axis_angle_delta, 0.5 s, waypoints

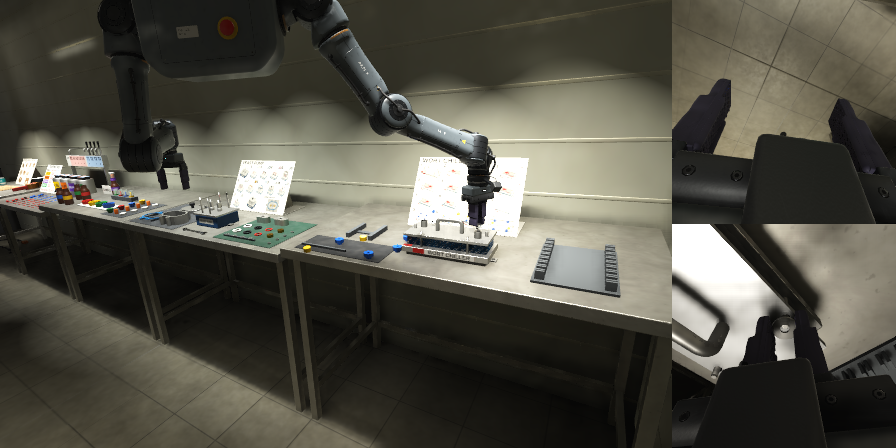R 159 -716 107, -1 -1 -100, 48 -88 0, 21. L 342 361 260, 0 0 -100, -29 -96 0, 94. Base. Camera -1034 -328 505, 95 6 -30, 4 -100 -8

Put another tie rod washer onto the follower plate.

right position: -0.1 0.0 -1.4; rotation: -0.95 -0.28 -0.12 0.2; gripper: 3.6
base: 0.0 0.0 0.0
